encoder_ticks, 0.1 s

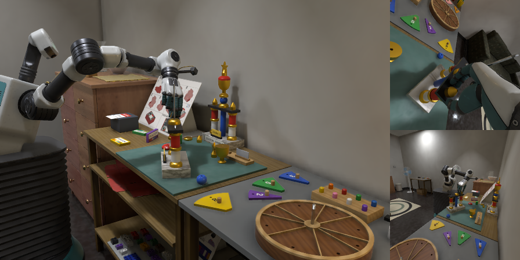R joints 10 130 93 101 -102 116, 430 -591 918, -15 7 -99, -44 -90 1, 33, tips 14 23 125, 24 71 125, 6 71 125, -10 40 64, -21 39 58. Torso joints 77. Base. Camera -404 -1550 1210, 68 69 -27, 71 -70 0
2167,3531,3104,3194,889,3362,33,14,23,125,24,71,125,6,71,125,-10,40,64,-21,39,58,77,0,0,2048

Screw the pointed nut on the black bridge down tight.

2167,3531,3104,3194,889,3362,32,15,25,125,24,71,126,6,70,125,-10,40,66,-21,39,60,77,0,0,2048
